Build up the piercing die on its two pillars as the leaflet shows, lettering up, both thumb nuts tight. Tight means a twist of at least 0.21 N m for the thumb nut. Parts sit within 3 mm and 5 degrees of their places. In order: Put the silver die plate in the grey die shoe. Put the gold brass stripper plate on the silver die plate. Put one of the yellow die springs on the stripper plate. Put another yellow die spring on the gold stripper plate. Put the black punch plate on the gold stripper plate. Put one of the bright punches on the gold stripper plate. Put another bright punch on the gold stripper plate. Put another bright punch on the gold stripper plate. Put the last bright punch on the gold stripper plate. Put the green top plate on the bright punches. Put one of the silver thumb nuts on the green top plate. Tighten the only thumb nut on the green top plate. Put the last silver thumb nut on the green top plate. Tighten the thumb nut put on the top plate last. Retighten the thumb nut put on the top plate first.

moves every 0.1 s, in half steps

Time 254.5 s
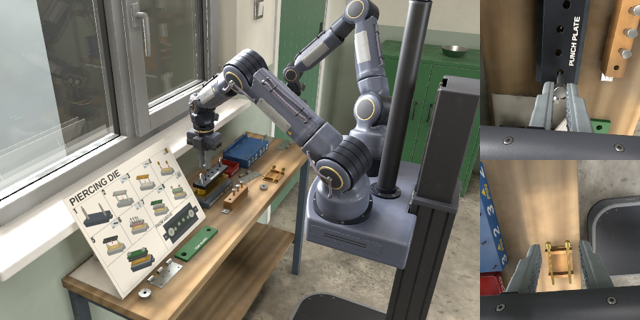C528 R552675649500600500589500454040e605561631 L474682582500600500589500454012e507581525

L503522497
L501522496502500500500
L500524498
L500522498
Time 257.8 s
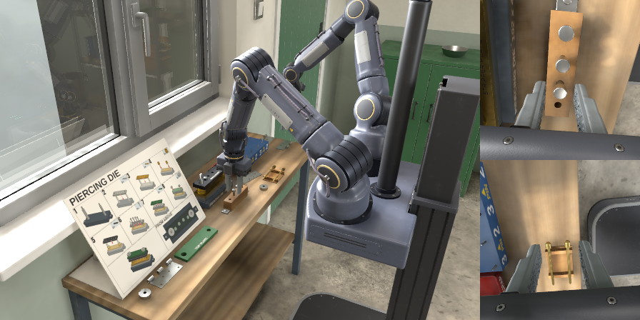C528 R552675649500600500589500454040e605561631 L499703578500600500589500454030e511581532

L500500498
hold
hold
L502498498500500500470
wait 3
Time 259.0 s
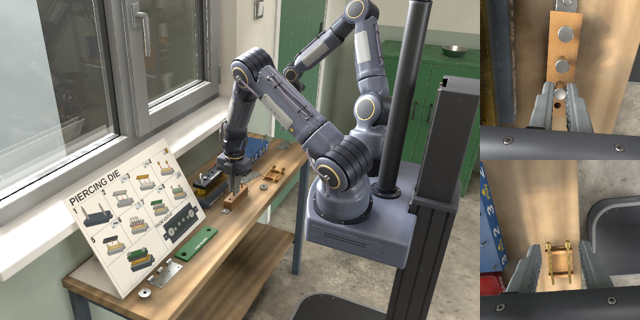C528 R552675649500600500589500454040e605561631 L499703578500600500589500454012e511581533

L500476498
L500452498
L498426498e520458472
L489410502
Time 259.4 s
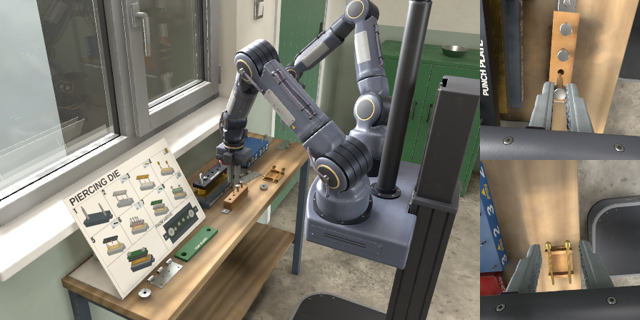C528 R552676649500600500589500454040e605561631 L498691578500600500589501454012e514575528

L475406511
L454422523
L432452532
L423478536
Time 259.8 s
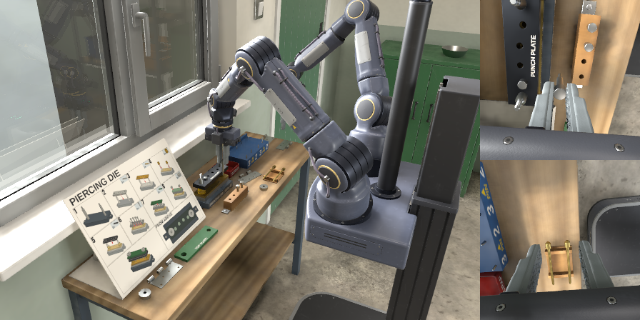C528 R552675649500600500589500454040e605561631 L487677584500600500589500454012e514572524

L427496535
L445506527
L466512517
L484510507
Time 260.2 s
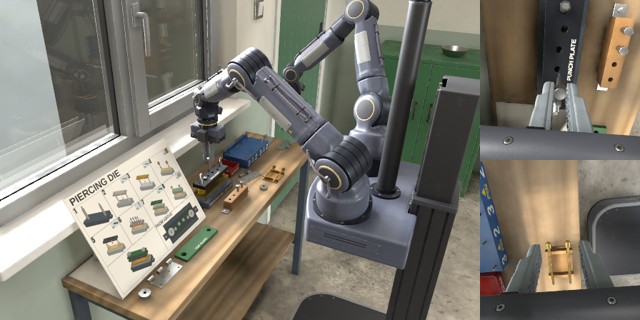C528 R552675649500600500589500454040e605561631 L476678589500600500589500454012e509580529

hold
hold
hold
L502508498
L502518500
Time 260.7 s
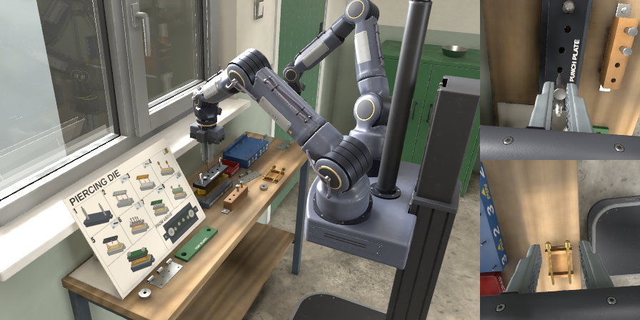C528 R552675649500600500589500454040e605561631 L476679589500600500589500454012e509581529

L502524498
L500522498
L500522498
L500522498
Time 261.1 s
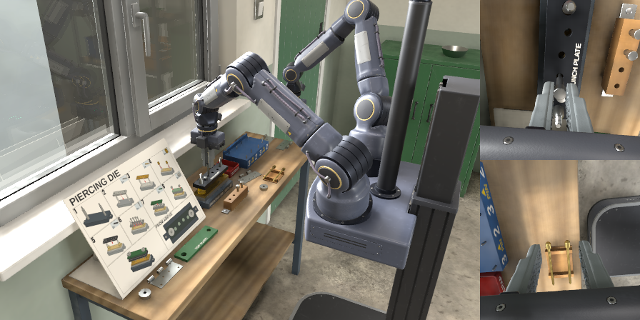C528 R552675649500600500589500454040e605561631 L476685589500600500589500454012e508584531

L500522498
L501524496
L500522498
L500522498
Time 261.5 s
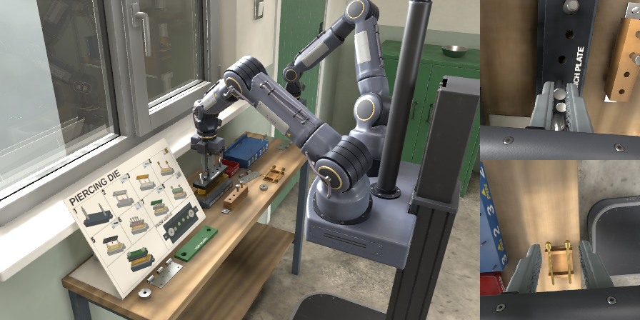C528 R552675649500600500589500454040e605561631 L476689589500600500589500454012e507587532

L500520498
L502518498
hold
L500502498
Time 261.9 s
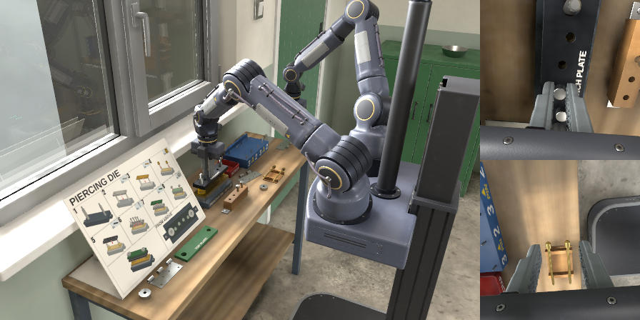C528 R552675649500600500589500454040e605561631 L476694589500600500589500454012e506589533

hold
hold
L501500496500500500518
hold
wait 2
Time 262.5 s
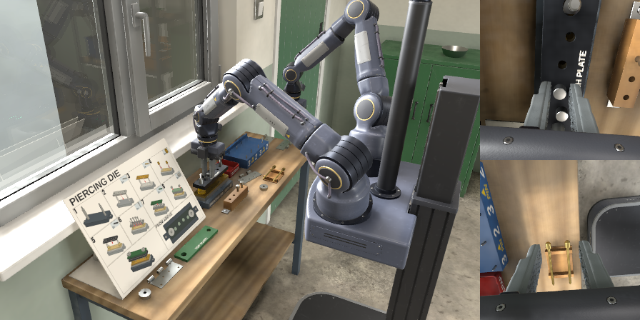C528 R552675649500600500589500454040e605561631 L476694589500600500589500454026e506589533

L500498498
hold
L502494498
L502482498
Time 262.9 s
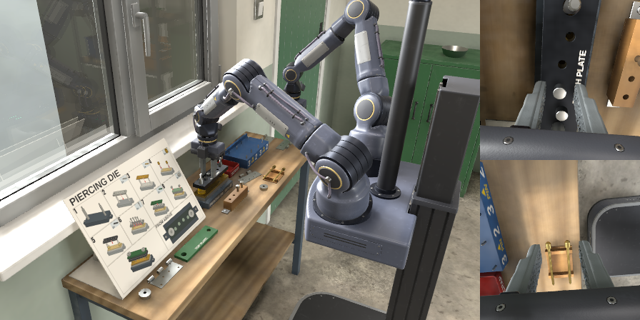C528 R552675649500600500589500454040e605561631 L476693589500600500589500454030e506589533

L507466497
L533456491
L565454485
L586470482
